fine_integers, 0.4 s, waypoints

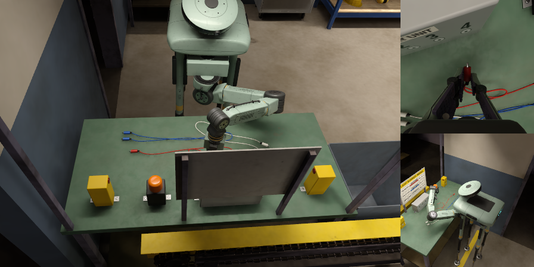R 627 20 84, 9 -3 -100, -21 -98 1, 14. Base. Camera 1387 -95 1187, -64 5 -77, 1 100 5
62747,1969,8407,31035,-3328,1504,1367,0,0,0

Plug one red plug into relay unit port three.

66158,5774,6643,31366,519,1595,0,-32,-28,-1
